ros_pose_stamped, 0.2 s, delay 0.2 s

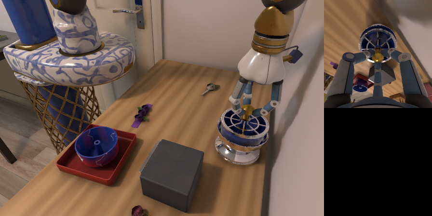R 658 -96 946, -1 0 -100, 31 -95 -1, 21, tips 0 -18 146, 16 9 146, -17 9 145. Base. Camera 643 -525 1256, -35 70 -62, 90 43 -3
pose: {position: {x: 0.6577, y: -0.0960, z: 0.9465}, orientation: {x: -0.988, y: -0.155, z: 0.003, w: 0.003}}
gripper: {position: 0.0213}
thumb: {thumb_x: 0.0000, thumb_y: -0.0185, thumb_z: 0.1458}
index: {index_x: 0.0159, index_y: 0.0085, index_z: 0.1457}
middle: {middle_x: -0.0170, middle_y: 0.0093, middle_z: 0.1453}
base: {forward: 0.0000, left: 0.0000, turn_left: 0.000}

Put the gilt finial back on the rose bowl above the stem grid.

pose: {position: {x: 0.6577, y: -0.0981, z: 0.9452}, orientation: {x: -0.996, y: -0.094, z: 0.003, w: 0.003}}
gripper: {position: 0.0062}
thumb: {thumb_x: 0.0000, thumb_y: -0.0029, thumb_z: 0.1380}
index: {index_x: -0.0040, index_y: -0.0005, index_z: 0.1343}
middle: {middle_x: 0.0012, middle_y: -0.0025, middle_z: 0.1338}
base: {forward: 0.0001, left: -0.0001, turn_left: 0.000}
